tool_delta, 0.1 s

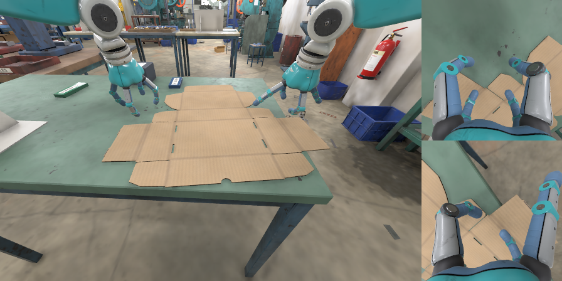R 227 219 426, -2 97 25, 8 25 -97, 45, tips 0 -29 111, 95 0 110, 0 29 111, -96 0 108. L -214 212 434, -1 97 25, -9 -25 96, 80, tips 0 46 123, 47 0 123, 0 -47 123, -46 0 123. Base. Head 0 40. Camera 268, 0 64 77, 100 0 0

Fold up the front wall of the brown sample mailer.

R518476517500501500499t500500500i502500499m500500500r500500500 L515513508501502502499t500500500i501500501m500500500r500500500 B500500500
